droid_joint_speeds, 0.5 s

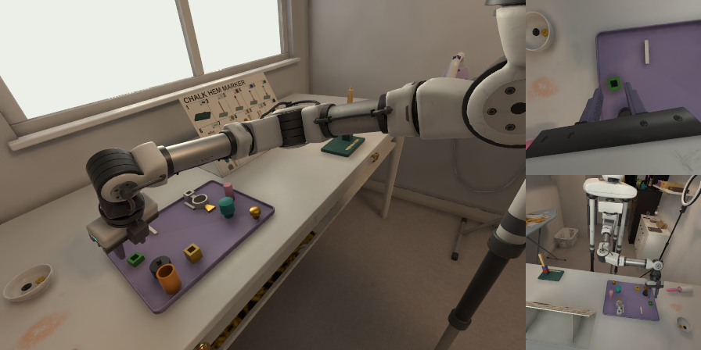R joints 18 74 -83 90 -131 89 73, 833 249 67, 44 -2 -90, -6 -100 0, 38. Torso joints 626. Base. Camera 368 419 436, 46 -72 -52, -87 -47 -11

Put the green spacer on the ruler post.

[-0.03, -0.09, -0.08, -0.15, -0.08, -0.16, -0.04, 0.65, 0.000, 0.000, 0.000, 0.000]
